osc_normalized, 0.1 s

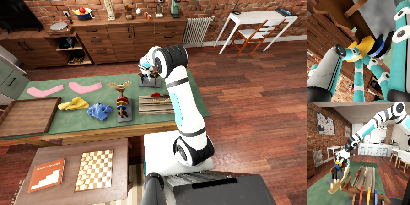R 804 148 201, 57 -13 -81, 20 98 -1, 5, tips 0 -11 146, 96 -31 143, 6 9 146, -6 8 146, -95 -31 143. Camera 41 180 896, 51 -6 -86, -11 -99 0

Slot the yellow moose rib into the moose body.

[0.000, 0.000, -0.059, 0.000, 0.000, 0.000, 0.92, 0.000, 0.000, 0.000, 0.000, 0.000, 0.000, 0.000, 0.000, 0.000, 0.000, 0.000, 0.000, 0.000, 0.000, 0.000]
